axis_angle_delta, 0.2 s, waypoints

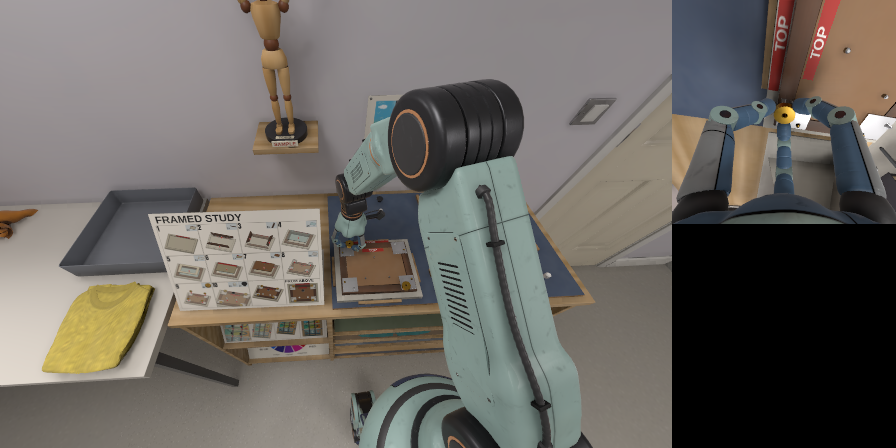R 480 129 59, 0 0 -100, -94 34 0, 24, tips 0 -20 147, 18 10 147, -17 10 147. Base. Camera 44 205 737, 60 -4 -80, -7 -100 0

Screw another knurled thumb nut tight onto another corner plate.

position: 0.0 0.0 0.0; rotation: 0.12 -0.34 -0.93 0.1; gripper: 0.7; thumb: 0.0 0.5 0.0; index: -0.4 -0.1 0.0; middle: 0.3 -0.2 0.0
base: 0.0 0.0 0.0
